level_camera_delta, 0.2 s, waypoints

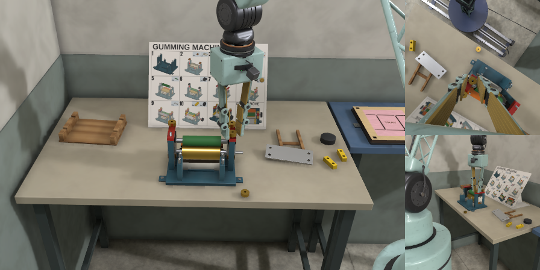R 93 649 1028, 0 100 0, -92 0 -40, 32. Base. Camera 1627, 0 55 84, 100 -1 0

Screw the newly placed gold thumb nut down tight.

R500500500500502500481 B500500500
